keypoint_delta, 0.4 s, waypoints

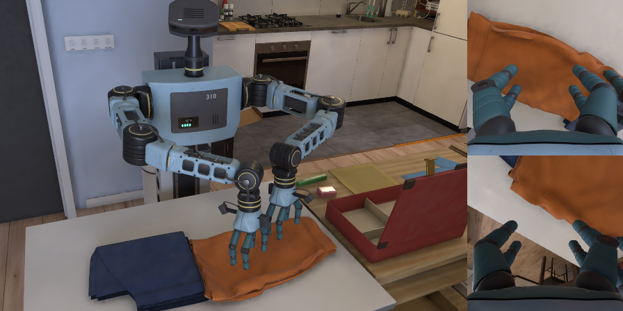R 73 749 853, 5 98 -17, 52 12 85, 82, tips 19 -49 131, 19 49 131, -19 49 131, -19 -49 131. L 176 747 976, 6 99 -11, -61 -5 -79, 81, tips 18 49 131, 19 -49 131, -19 -49 131, -19 49 131. Base. Camera 1677, 2 47 88, 100 -4 0

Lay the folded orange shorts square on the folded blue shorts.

R511498512480506517515496503t500497500i500504500m500503500r500498500 L479498516529500489456501533t500503500i500496500m500497500r500503500 B500500500
